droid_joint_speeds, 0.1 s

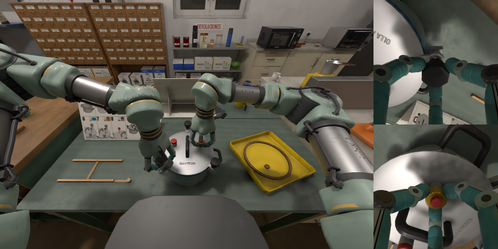R joints 93 23 -86 108 -123 115 50, 446 -60 155, 0 0 -100, -100 6 0, 18, tips 0 -17 146, 15 9 146, -14 7 146. L joints 114 29 -106 131 -103 87 -133, 350 98 165, 0 0 -100, -91 42 0, 29, tips 0 22 146, 20 -11 146, -20 -12 146. Torso joints 325. Base. Head 0 42. Camera 111 1 565, 74 0 -68, 0 -100 0

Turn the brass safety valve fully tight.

[-0.03, -0.02, 0.04, -0.01, -0.06, 0.08, 0.38, 0.98, 0.000, 0.000, 0.000, 0.000, 0.000, 0.000, 0.000, 0.000, 0.000, 0.00, 0.00, 0.00, 0.00, 0.00, 0.00, 0.00, 0.90, 0.000, -0.015, -0.007, -0.022, 0.007, -0.015, 0.019, 0.011, -0.016, 0.000, 0.000, 0.000, 0.00, 0.00, 0.00]
